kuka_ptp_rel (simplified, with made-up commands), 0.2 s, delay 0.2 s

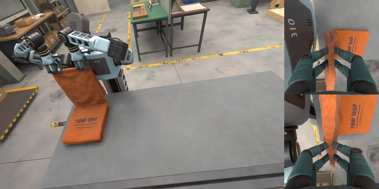R joints 152 65 -95 132 145 -108 71, 229 -207 1179, 0 0 -100, 100 7 0, 1, tips 18 -11 129, 19 7 128, -19 9 129, -19 -10 129. L joints 125 12 -69 110 -47 100 116, 211 -22 1179, 0 0 -100, 99 12 0, 3, tips 19 10 128, 19 -10 128, -19 -10 129, -19 9 128. Torso joints 671. Base. Camera 905 479 1635, -69 -15 -71, -8 99 -13

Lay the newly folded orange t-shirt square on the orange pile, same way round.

R: PTP_REL {A1 -1.53, A2 -0.15, A3 -0.85, A4 0.90, A5 -1.47, A6 1.53, A7 0.17}
R: GRIP(0.0)
L: PTP_REL {A1 -1.87, A2 1.08, A3 -1.02, A4 1.24, A5 -0.94, A6 -0.72, A7 -1.06}
L: GRIP(0.0)
